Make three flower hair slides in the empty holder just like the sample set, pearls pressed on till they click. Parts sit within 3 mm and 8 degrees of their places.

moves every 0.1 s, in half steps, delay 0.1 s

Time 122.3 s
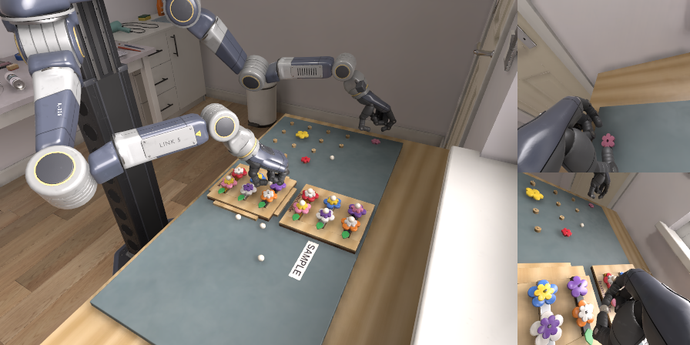C536 R505631416500600500596500529002t518534606i519557608m506545563r490543556l478541551e413584366 L593637491501598483400500497019t517477607i517429608m506457574r490459566l479461559e494597528

R498508500 L502512502
hold
hold
hold
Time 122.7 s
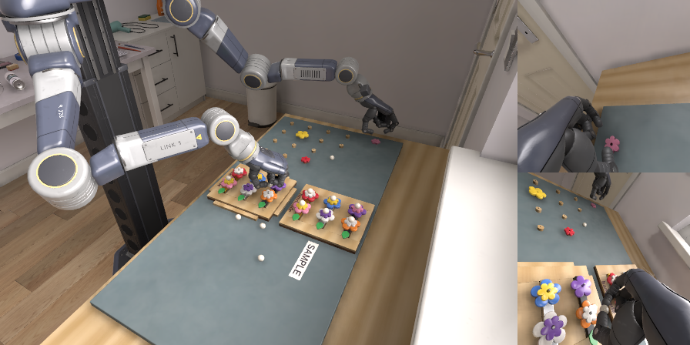C536 R505633416500600500596500529002t518534606i519557608m506545563r490543556l478541551e413585367 L594640492502598483400501495019t517477607i517429608m506457574r490459566l479461559e494597528

hold
hold
R498500498 L496498498
R496500498
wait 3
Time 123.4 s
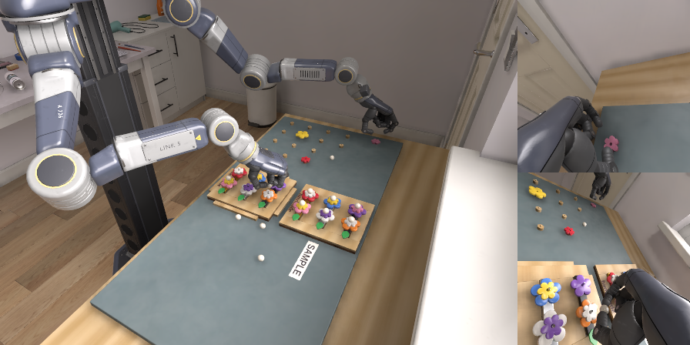C536 R504633416500600500596500529002t518534606i519557608m506545563r490543556l478541551e413585366 L594640491502598483400501495019t517477607i517429608m506457574r490459566l479461559e494598528

R494510508
R491518513
R493520512
R496516504
